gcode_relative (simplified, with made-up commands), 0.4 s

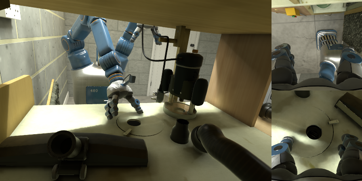R 687 60 51, 67 22 -70, 46 -87 16, 111, tips 0 -67 116, 15 67 117, -15 67 117. L 394 209 304, 0 0 -100, 0 -100 0, 115, tips 0 72 116, 15 -71 117, -15 -71 117. Camera 1201 -71 306, -91 28 -31, 27 96 9

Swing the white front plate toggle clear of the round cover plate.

T1 G91 G1 X-10.7 Y17.2 Z-2.1 A0.0 B0.0 C0.0 S113.1
T1 M100 (thumb) 0.0 -1.6 -0.5
